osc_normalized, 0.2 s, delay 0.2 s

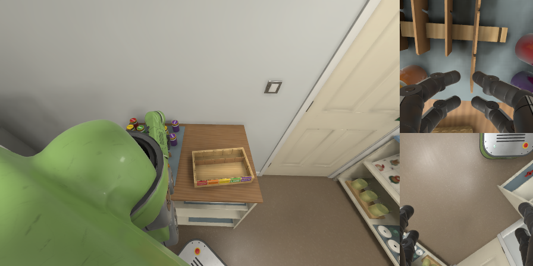R 379 -370 1065, 0 0 -100, 0 100 0, 126, tips 18 -74 147, 18 74 147, -18 74 147, -18 -74 147. L 337 559 954, 1 -1 -100, 76 65 0, 14, tips 18 15 146, 18 -15 146, -18 -15 146, -18 15 146. Base. Head 42 47. Camera 91 54 1670, 51 46 -73, 67 -74 0

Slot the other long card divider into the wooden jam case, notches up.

[0.000, 0.002, 0.001, 0.000, 0.000, 0.000, -1.00, 0.000, 0.000, 0.000, 0.000, 0.000, 0.000, 0.000, 0.000, 0.000, 0.000, 0.000, 0.000, -0.159, 0.234, -0.023, 0.001, 0.001, -0.021, 0.78, 0.000, 0.000, 0.000, 0.000, 0.000, 0.000, 0.000, 0.000, 0.000, 0.000, 0.000, 0.000, 0.000, 0.000, 0.000, 0.000, 0.000]
